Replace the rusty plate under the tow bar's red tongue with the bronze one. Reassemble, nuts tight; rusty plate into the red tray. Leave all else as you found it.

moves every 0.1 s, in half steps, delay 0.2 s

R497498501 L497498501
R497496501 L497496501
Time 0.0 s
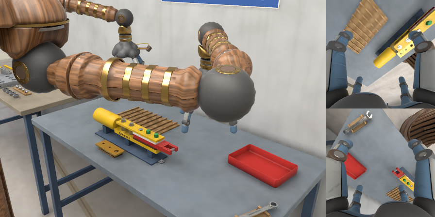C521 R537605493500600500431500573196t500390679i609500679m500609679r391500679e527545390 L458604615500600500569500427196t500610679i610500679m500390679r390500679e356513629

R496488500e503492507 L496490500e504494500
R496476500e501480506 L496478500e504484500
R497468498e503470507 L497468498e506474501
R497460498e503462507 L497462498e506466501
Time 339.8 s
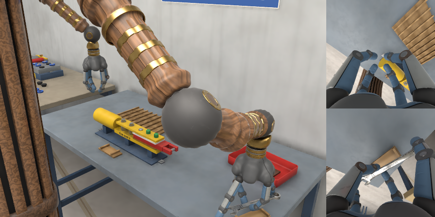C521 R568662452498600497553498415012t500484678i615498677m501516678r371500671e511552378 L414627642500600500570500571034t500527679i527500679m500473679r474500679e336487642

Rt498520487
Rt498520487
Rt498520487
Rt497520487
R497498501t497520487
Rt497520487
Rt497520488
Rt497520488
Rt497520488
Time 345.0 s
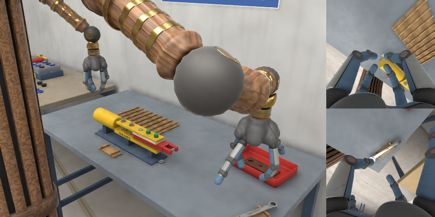C521 R567629452499600498557500418060t500460678i646500657m500540678r354500657e515532367 L414627642500600500570500571034t500527679i527500679m500473679r474500679e336487642

hold
R498498499
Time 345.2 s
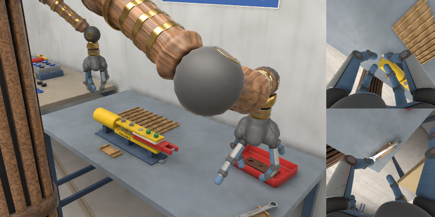C521 R567629452499600498557500418060t500460678i646500657m500540678r354500657e515532367 L414627642500600500570500571034t500527679i527500679m500473679r474500679e336487642

done
